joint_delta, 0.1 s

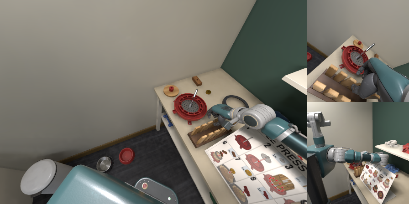R joints 63 60 -81 108 68 -43 6, 515 -144 139, 0 0 -100, 71 70 0, 18, tips 15 24 124, 15 69 125, 6 44 74, -10 40 66, -22 39 59. Torso joints 780. Base. Camera 122 24 693, 56 23 -80, 39 -92 0

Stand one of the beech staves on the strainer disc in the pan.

R497499499498497503501499t500501500i500499500m500500500r500500500l500500500
